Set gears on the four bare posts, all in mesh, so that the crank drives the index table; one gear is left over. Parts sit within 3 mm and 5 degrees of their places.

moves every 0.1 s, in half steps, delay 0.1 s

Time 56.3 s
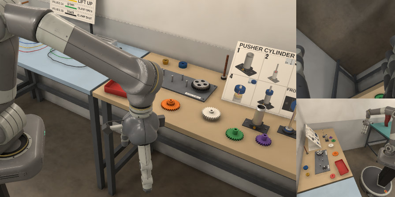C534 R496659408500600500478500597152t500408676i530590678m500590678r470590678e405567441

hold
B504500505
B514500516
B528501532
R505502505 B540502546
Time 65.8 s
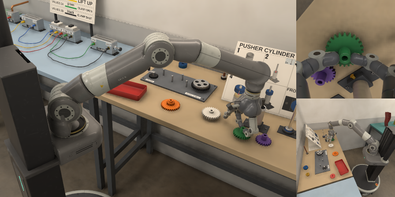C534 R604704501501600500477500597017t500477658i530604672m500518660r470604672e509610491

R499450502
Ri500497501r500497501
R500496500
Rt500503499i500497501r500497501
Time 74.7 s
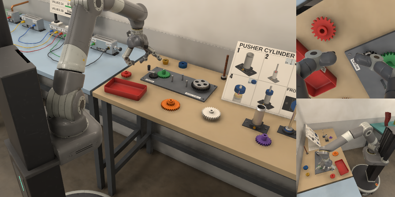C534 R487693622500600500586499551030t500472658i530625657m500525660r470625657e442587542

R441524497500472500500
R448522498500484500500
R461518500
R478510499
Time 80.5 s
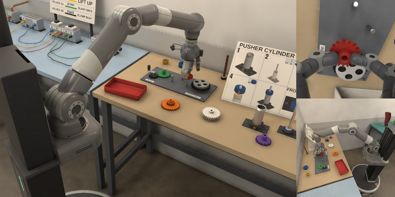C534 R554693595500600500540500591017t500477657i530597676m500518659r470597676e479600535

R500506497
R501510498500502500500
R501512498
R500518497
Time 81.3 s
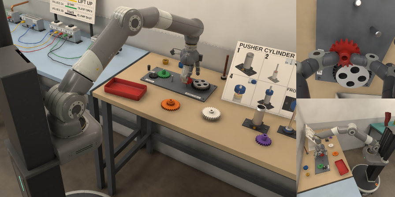C534 R554700594500600500542500591017t500477658i530597676m500518659r470597676e480602536

R500516500
R500512500
R500510500
R500508500
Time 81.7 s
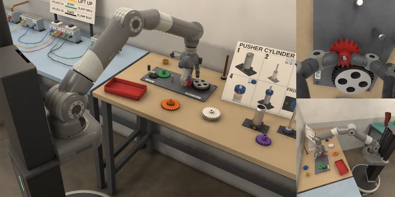C534 R554704594500600500542500591017t500477658i530597676m500518659r470597676e481603537

R500508500
hold
hold
hold
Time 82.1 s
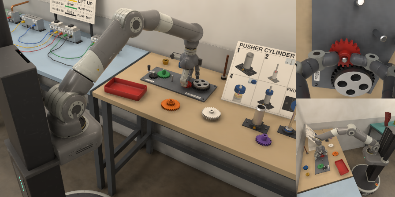C534 R554705594500600500542500591017t500477658i530597676m500518659r470597676e481604537

Rt500502499m500497499
R500496500t500500499m500499500
R498494499t500498500m500501500
R498490499t500497500m500503500
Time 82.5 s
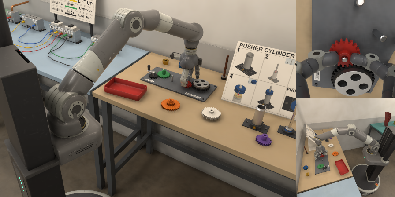C534 R554705594500600500542500591018t500476657i530597676m500518660r470597676e481604537

R500476500t500496500m500504499
R500462497500498500500i500508496m500506499r500508496
R489452480500490500500i500516491m500505500r500516491
R478450462500482500500i500520487r500520487
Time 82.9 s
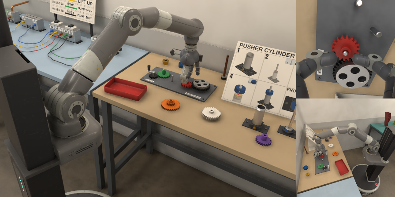C534 R554699594500600500540500592027t500473657i530601674m500523659r470601674e480602536

R467464445500474500500i500516488r500516488
R461488434499468502500i500512490r500512490
R460500428499464502500i500508493r500508493
R458502427499464502500i500505496r500505496
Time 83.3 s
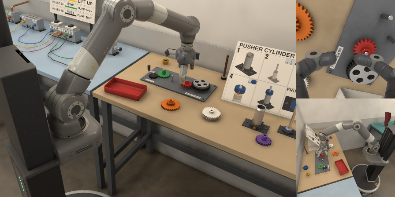C534 R546693581500600500519500598030t500472657i530620660m500525660r470620660e474589526

R456506427499466502500i500503498r500503498
R457510429499466502500
R461516431499468502500
R463520435499474502500
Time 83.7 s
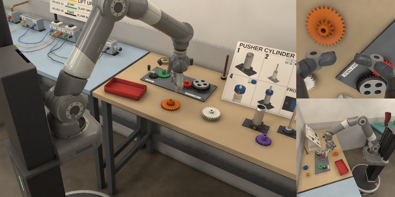C534 R537695564500600501492499600030t500472657i530625657m500525660r470625657e467579515

R471520448499486502500
R478516465500496500500
R488510482i500501499r500501499
hold
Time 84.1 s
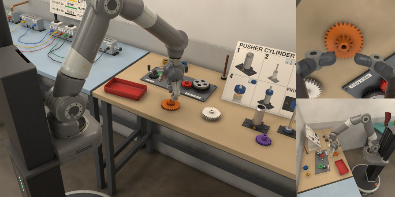C534 R531699554500600501482499598030t500472657i530624658m500525660r470624658e463575508

hold
hold
R498520499497500500500
R498538499e512512521
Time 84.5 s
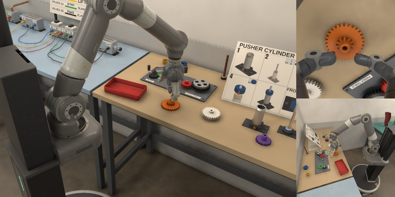C534 R531699554500600500482500598030t500472657i530623658m500525660r470623658e463575508

R500542500
R500534500
R500520500
R500506500
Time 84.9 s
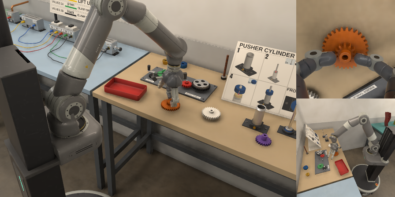C534 R531708554500600499482501598030t500472657i530623658m500525660r470623658e466577512

hold
hold
Rt500504500m500496500
Rt500505500m500500501
Rm500501500
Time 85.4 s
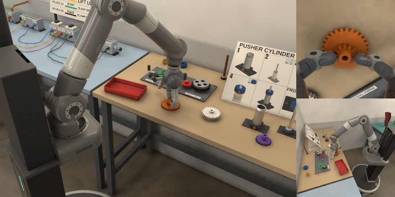C534 R531708554500600499482500598029t500472657i530623658m500525660r470623658e466577512

Rt500504500m500502500
Rt500499500i500501499m500497499r500501499
Rt500500499i500497502m500493498r500497502
Rt500500499i500493506m500492498r500492506
Ri500493506m500495498r500492506
